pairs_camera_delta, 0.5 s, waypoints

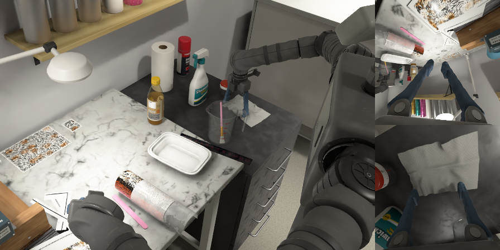R 219 -82 1680, -1 73 69, 64 53 -56, 109. L -240 198 914, -30 9 95, -95 -15 -29, 22. Camera 1047, 6 -76 -65

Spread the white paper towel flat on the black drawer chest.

R: position x=+0 y=+2 z=+2 rotation rx=+0.0 ry=-0.1 rz=+0.0 | L: position x=+0 y=+0 z=+0
